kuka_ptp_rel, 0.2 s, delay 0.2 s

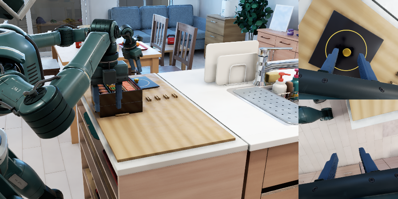R joints 99 74 -70 127 -70 110 -34, 320 -299 230, 0 1 -100, 100 1 0, 50. L joints 87 44 -85 47 -101 76 25, 645 449 101, 27 10 -96, 35 -94 0, 45. Torso joints 380. Base. Camera 131 -1154 590, 32 87 -37, 94 -34 0

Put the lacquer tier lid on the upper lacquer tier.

L: PTP_REL {A1 -3.33, A2 -0.13, A3 -0.17, A4 -0.16, A5 -0.22, A6 -3.43, A7 0.42}
